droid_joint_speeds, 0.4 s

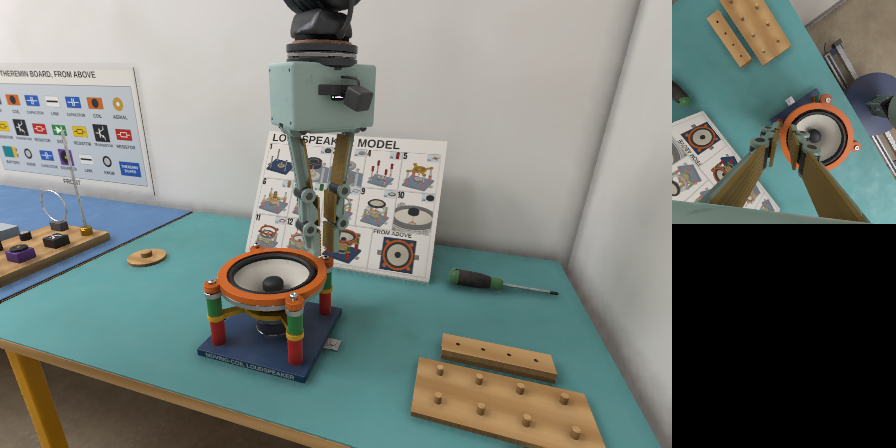R joints 36 27 113 0 40 96, 576 -396 159, 1 0 -100, -74 67 0, 18. Torso joints 19. Camera 95 -565 375, 89 27 -36, 30 -95 2

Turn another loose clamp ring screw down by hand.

[0.03, -0.03, 0.07, -0.02, -0.04, -1.48, 0.90, 0.000]
